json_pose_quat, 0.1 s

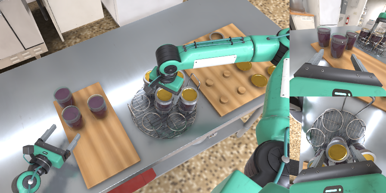R 463 -365 103, 0 1 -100, 99 16 0, 84. L 650 -21 67, 33 -91 -24, -94 -34 0, 92. Base. Camera 194 31 882, 35 -38 -86, -75 -66 -2
{"right": {"position": [0.463, -0.365, 0.103], "rotation": [0.001, -0.648, -0.762, -0.003], "gripper": 0.084}, "left": {"position": [0.650, -0.021, 0.067], "rotation": [0.355, 0.642, -0.454, 0.506], "gripper": 0.092}, "base": [0.000, 0.000, 0.000]}

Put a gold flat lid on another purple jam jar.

{"right": {"position": [0.461, -0.367, 0.127]}, "left": {"position": [0.650, -0.021, 0.068]}}
